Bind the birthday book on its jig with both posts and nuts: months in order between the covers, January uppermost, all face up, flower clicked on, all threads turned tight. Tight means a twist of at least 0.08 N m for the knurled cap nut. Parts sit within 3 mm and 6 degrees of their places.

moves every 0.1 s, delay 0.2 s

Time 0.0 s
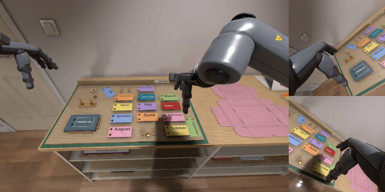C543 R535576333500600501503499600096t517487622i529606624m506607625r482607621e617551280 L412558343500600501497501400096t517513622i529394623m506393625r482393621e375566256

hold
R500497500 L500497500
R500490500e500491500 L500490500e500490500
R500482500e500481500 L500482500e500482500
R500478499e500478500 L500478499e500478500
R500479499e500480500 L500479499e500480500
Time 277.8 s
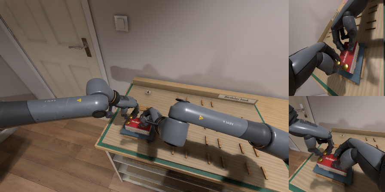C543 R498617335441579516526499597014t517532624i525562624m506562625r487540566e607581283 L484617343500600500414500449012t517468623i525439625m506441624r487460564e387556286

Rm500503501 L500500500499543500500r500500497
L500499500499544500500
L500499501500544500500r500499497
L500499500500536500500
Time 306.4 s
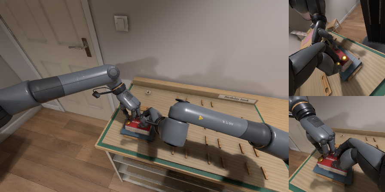C543 R497617335441579516526500597014t517532624i525562624m506562624r487540566e607581282 L484617343500600500415500553010t519470623i524444625m506443624r487460564e401558300

hold
L501500500500501500500m500508496r500500497
hold
L501501500500501500500t498489497i500506498m500505498r500500499
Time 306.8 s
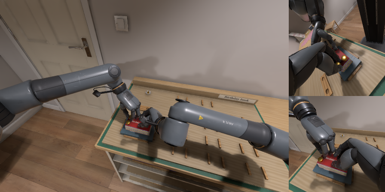C543 R498617335441579516526500597014t517532624i525562624m506562624r487540566e607581283 L484617343500600500416500554010t519470623i524444625m506443624r487460560e402558301

L500501501500503500500t500498500i500501500m500501500r500500501
L500500501500505500500t500501500i500499500m500499500r500500502
L501501501500506500500t500501500i500498500m500498500
L501501501500500500500t499501500i500498500m500497500
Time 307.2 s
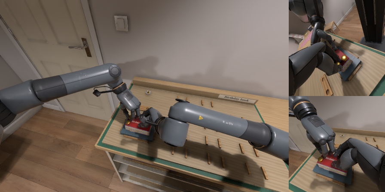C543 R498617335441579516526500597014t517532624i525562624m506562624r487540566e607581283 L484617343500600500418500557012t520471624i524443625m506442625r487460559e402558301

Rm500503501 L500501501500482500500t499502500i500497500m500497500
L499501500500467501500t499504499i500495500m500496500e477489482
Rm500503502 L499501500500462500500i501494500
L500501501500461500500t497493500i500499500m500505500r500500507
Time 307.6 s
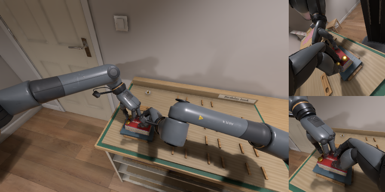C543 R497617335441579516526500597014t517532624i525562624m506562624r487540566e607581282 L484617343500600500410500544016t519474624i524442625m506439624r487460560e401558300

L500501500500461500500t498494500i500501500m500505500
L500500500501466500500i500499500
L500500500501479500500i500501500m500501500
L500500500500489499500t501490498i500504499m500505498r500500498
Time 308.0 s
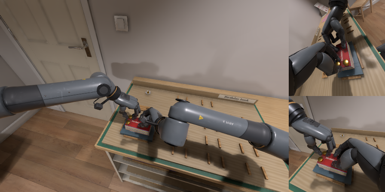C543 R497617335441579516526500597014t517532624i525562624m506562625r487540566e607581283 L484617343499600500401499489015t517471624i525440625m506440625r487460566e391552291

Rm500502501 L500501501500492500500t502483495i499508498m500508496r500500497
L499501501500500500500t502480494i499509497m500510495
L499501501500518500500m500510495r500500497
L500501501500533500500t503481494i499509497m500511495r500500497
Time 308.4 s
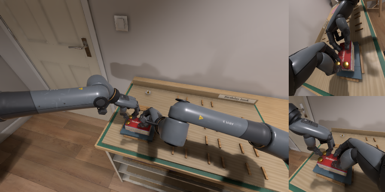C543 R497617335441579516526500597014t517532624i525562624m506562625r487540566e607581283 L484617343500600500404500472012t517469623i525442624m506441625r487460565e389551288

L500500501500539500500
L500500500499540500500t502481494r500500497
L500500500499540500500e526509524
L501500500500534500500t498482494r500500497
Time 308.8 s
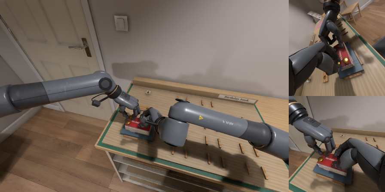C543 R497617335441579516526500597014t517532624i525562624m506562625r487540566e607581283 L484617343500600501401500512010t519469623i525442624m506442624r487460562e393554293

Rm500503501 L501500500500519500500
Lt495482493i499510496m500508496r500499498
hold
hold
